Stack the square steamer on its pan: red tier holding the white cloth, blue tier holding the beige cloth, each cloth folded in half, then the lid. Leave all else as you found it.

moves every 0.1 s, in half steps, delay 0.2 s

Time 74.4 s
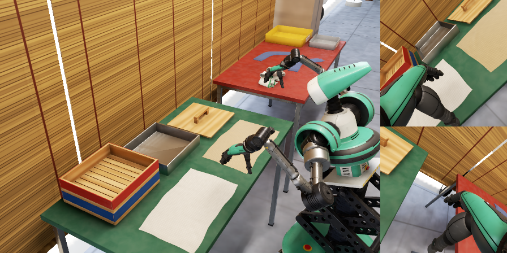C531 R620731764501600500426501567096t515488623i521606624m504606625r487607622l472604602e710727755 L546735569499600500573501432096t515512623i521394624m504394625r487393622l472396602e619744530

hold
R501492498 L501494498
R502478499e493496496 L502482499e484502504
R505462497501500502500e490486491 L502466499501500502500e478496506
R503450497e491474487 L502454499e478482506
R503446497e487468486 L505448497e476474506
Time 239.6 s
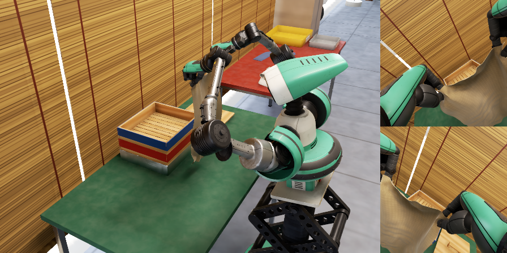C531 R521651631471596496410474536000t514539625i517553626m507545563r490543556l478542551e606657678 L500652594489596527576526441000t505451621i519459622m506455562r490457556l478458551e512651492

hold
hold
hold
hold
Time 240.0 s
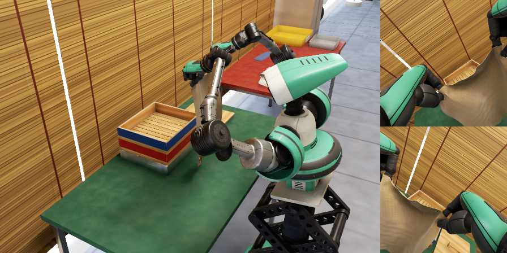C531 R521651631471596496410474536000t514539625i517553626m507545563r490543556l478542551e606657678 L500652594489596527576526441000t505451621i519459622m506455562r490457556l478458551e512651492

hold
hold
hold
hold
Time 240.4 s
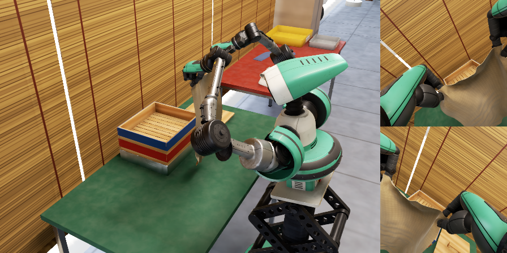C531 R521651631471596496410474536000t514539625i517553626m507545563r490543556l478542551e606657678 L500652594489596527576526441000t505451621i519459622m506455562r490457556l478458551e512651492

hold
hold
hold
hold
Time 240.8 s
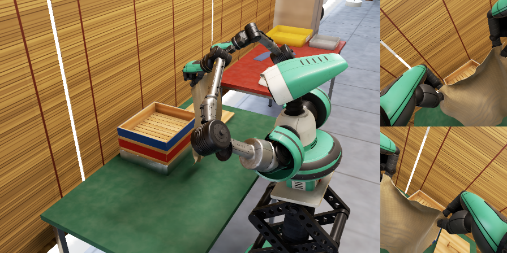C531 R521651630471596496410474536000t514539625i517553626m507545563r490543556l478542551e606657678 L500652594489596527576526441000t505451621i519459622m506455562r490457556l478458551e512651492

hold
hold
hold
hold
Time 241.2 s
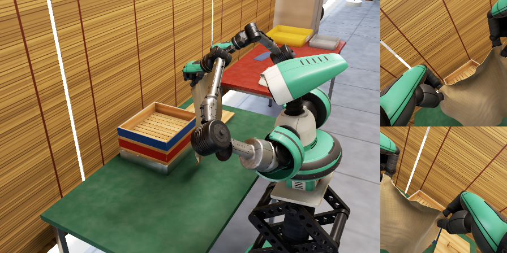C531 R521651630471596496410474536000t514539625i517553626m507545563r490543556l478542551e606657678 L500652594489596527576526441000t505451621i519459622m506455562r490457556l478458551e512651492

hold
hold
hold
hold
hold
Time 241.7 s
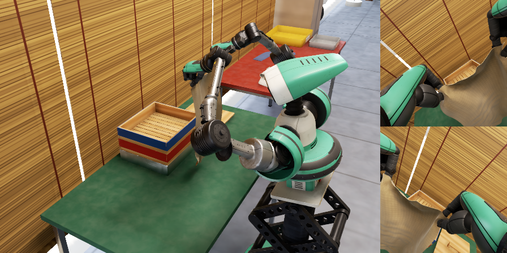C531 R521651630471596496410474536000t514539625i517553626m507545563r490543556l478542551e606657678 L500652594489596527576526441000t505451621i519459622m506455562r490457556l478458551e512651492

hold
hold
hold
hold
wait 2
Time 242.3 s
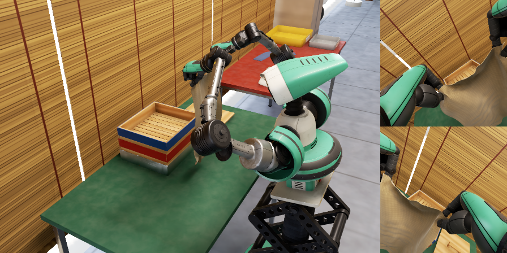C531 R521651630471596496410474536000t514539625i517553626m507545563r490543556l478542551e606657678 L500652594489596527576526441000t505451621i519459622m506455562r490457556l478458551e512651492

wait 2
R499500498 L502512501502502494500
R497500495 L501526502505502489500
R496502491502500499500 L499540502508502486500
R495502488 L501552502511502482500e494532476
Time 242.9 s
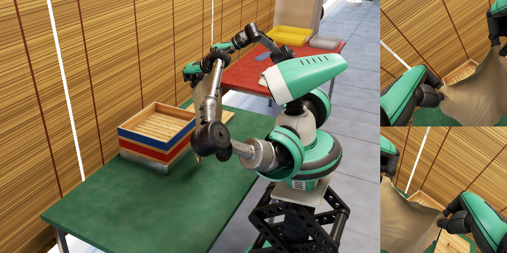C531 R521652630471596496410474536000t514539625i517553626m507545563r490543556l478542551e606657678 L501654595493595529577524441000t505451621i519459622m506455562r490457556l478458551e511653491

R495504488502502499500 L503564505513502477500e495536472
R495504488504502499500 L502570507514504473500e495540472
R494506486 L504570509514504473500
R492508485 L506568510513502475500
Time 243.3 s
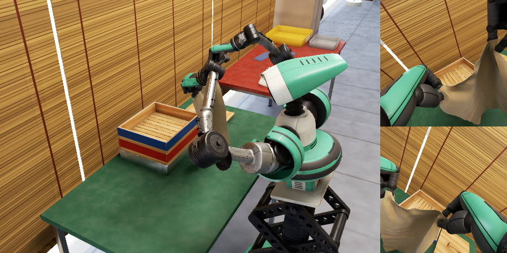C531 R520652628472596499410474536000t514539625i517553626m507545563r490543556l478542551e604655676 L501668596509592537579516441000t505451621i519459622m506455562r490457556l478458551e510661485

R491510487502500499500 L509566513513502477500
R492512485e491494493 L510562517512502478500
R494512486e495494495 L510556517512502480500
R496512486 L510552515511502482500
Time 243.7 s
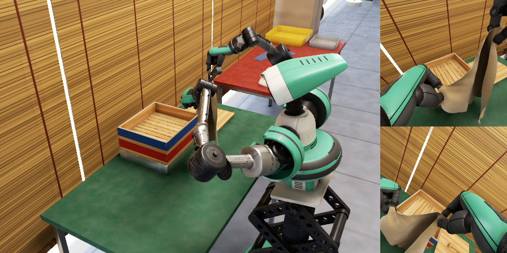C531 R518655625473596500410474535000t514539625i517553626m507545563r490543556l478542551e601655675 L503682600525586545580508441000t505452621i519459622m506455562r490457556l478458551e509669482

R494510490502500501500 L509542513508502486500
R496508493 L506530510505500489500i502513493
L503516505504500495500t511494498i500503498m500500502r500501502l500500501
Lt508513502i497482503m500501507r500501504l500501503
